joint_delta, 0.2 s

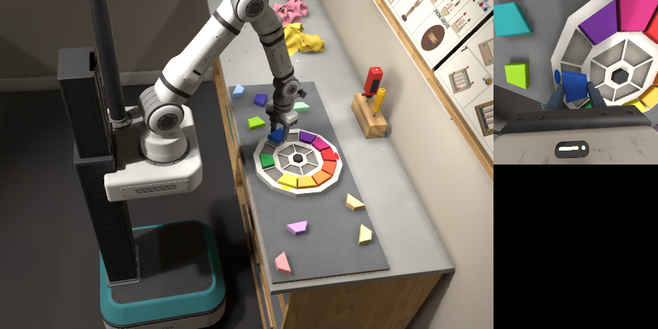R joints -14 35 124 -3 21 -15, 475 98 84, -1 -2 -100, 53 -85 2, 44. Torso joints 524. Base. Camera 26 -1119 1311, 18 65 -74, 98 -20 6

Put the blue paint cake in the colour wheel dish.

R489510493517496531491 B500500500
